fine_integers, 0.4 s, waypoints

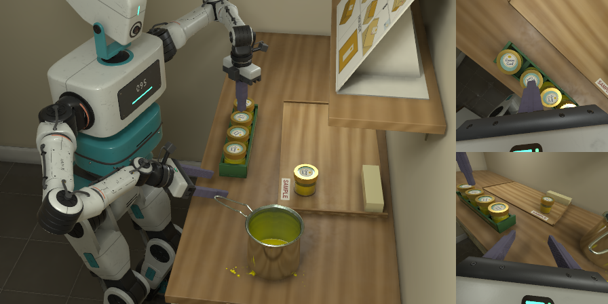R 387 -12 86, 51 70 -50, 81 -59 0, 88. L 294 333 122, 1 0 -100, 95 -33 1, 0. Base. Camera 1087 -1220 1290, -38 69 -61, 88 47 -1
38670,-1176,8649,-21306,-10791,-12231,8833,29408,33341,12172,25529,18199,35,0,0,0,0

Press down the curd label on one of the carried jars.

38730,-1168,8567,-21194,-10932,-12136,8833,31408,33842,18172,25577,18190,44,5883,-1,1,-2
